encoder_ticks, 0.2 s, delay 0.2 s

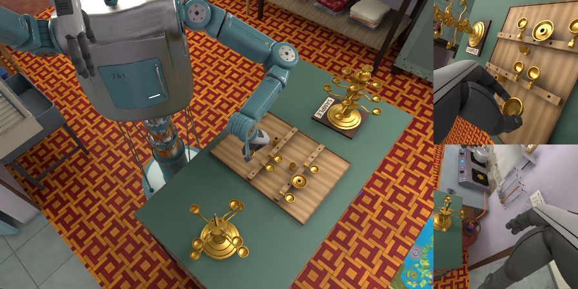R joints 148 20 -80 107 -68 100 -89, 287 -30 1455, 0 0 -100, 100 0 0, 96, tips 15 -12 123, 21 106 124, 4 106 125. L joints 43 59 -56 109 62 -114 146, 343 357 990, -12 -29 -95, 31 -92 25, 17, tips 15 -24 124, 15 -66 125, 6 -45 63. Torso joints 445. Base. Camera 909 209 1939, -54 3 -84, 15 99 -7
3728,2277,1139,3269,1269,3186,1030,96,15,-12,123,21,106,124,4,106,125,2542,2717,1415,3293,2758,756,3713,17,15,-24,124,15,-66,125,6,-45,63,445,0,0,2048

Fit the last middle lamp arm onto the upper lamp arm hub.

3728,2277,1139,3269,1269,3186,1030,96,15,-12,123,21,106,124,4,106,125,2751,2675,1183,3390,2637,822,3530,1,16,-41,120,18,-49,120,6,-44,63,445,0,0,2048
